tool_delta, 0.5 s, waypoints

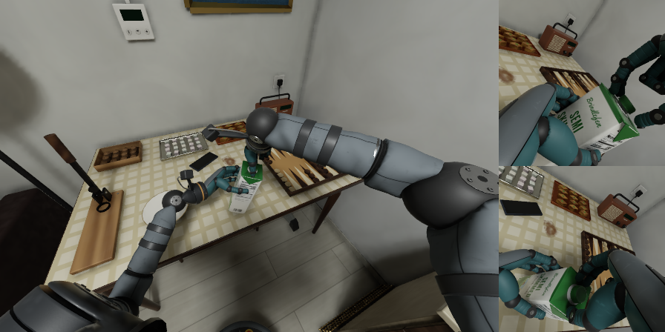R 10 343 371, 0 100 0, 0 0 100, 39, tips 15 20 125, 24 74 125, 6 74 125, -10 40 66, -21 39 59. L -15 418 378, 96 27 0, -1 4 -100, 62, tips 16 -8 124, 21 -85 125, 5 -86 126, -12 -87 122, -28 -86 109. Camera 581, 0 68 74, 100 0 0

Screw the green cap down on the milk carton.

R501500501499501405499t500500500i500500501m500500499r500500500l500500500 L496500500500499499485t498484499i500505500m500504499r500502500l500505501
